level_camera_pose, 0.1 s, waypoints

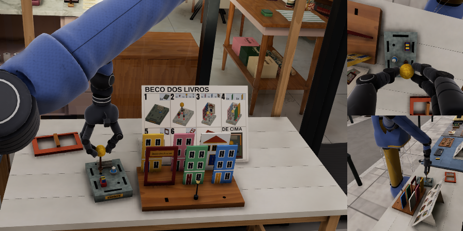R -178 858 1261, 0 100 -2, -95 -1 -30, 26, tips 0 -23 176, 15 25 178, -15 25 178. Base. Camera 993, 4 49 87, 100 -8 0
R455714565500600498405499470026t500500500i500500500m500500500 B500500500

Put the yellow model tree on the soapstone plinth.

R456715565500600499405499470012t500512496i500489497m500492498 B500501500
